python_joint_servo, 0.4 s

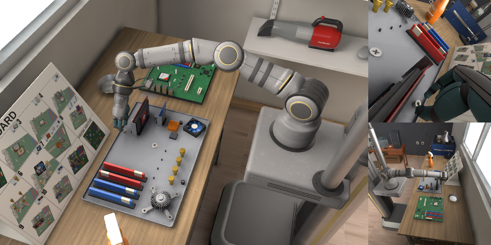R joints 14 71 47 45 -8 69 -84, 600 140 37, 0 0 -100, 0 100 0, 9, tips 13 24 104, 13 54 105, 5 36 62. Torso joints 489. Base. Camera 207 797 926, 18 -63 -76, -95 -31 3
arm.servo_j([0.244, 1.247, 0.824, 0.777, -0.136, 1.207, -1.458])
arm.gripper.move(0.009)
arm.move_thumb(0.013, 0.024, 0.104)
arm.move_index(0.013, 0.054, 0.105)
arm.move_middle(0.005, 0.036, 0.062)
torso.move(0.489)
base.move(0.000, 0.000, 0.000)

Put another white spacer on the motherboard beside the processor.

arm.servo_j([0.248, 1.264, 0.824, 0.787, -0.136, 1.182, -1.474])
arm.gripper.move(0.011)
arm.move_thumb(0.013, 0.022, 0.104)
arm.move_index(0.013, 0.056, 0.105)
